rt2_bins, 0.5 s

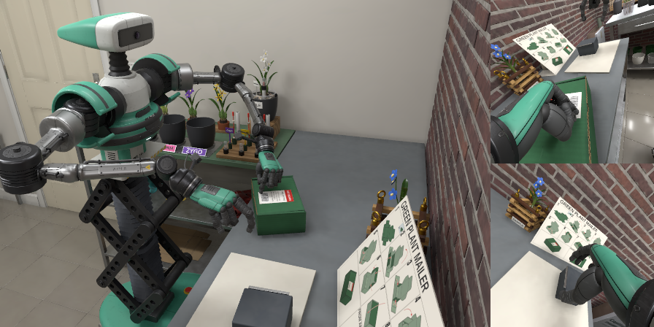R 544 -345 1059, 33 0 -95, 95 0 33, 68, tips 15 5 124, 24 88 126, 6 88 125, -10 40 66, -21 39 59. L 491 33 939, -8 -36 -93, -67 71 -21, 0, tips 21 -43 80, 18 -44 123, 6 -43 74, -10 -41 66, -22 -39 60. Base. Camera 869 -1102 1650, -32 83 -45, 94 34 -4

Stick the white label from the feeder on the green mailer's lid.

0 128 128 128 128 128 128 74 128 128 128 128 128 128 128 128 128 128 128 128 128 128 128 152 133 129 128 128 128 255 128 128 128 128 127 128 128 128 128 128 128 128 128 128 128 128 128 128
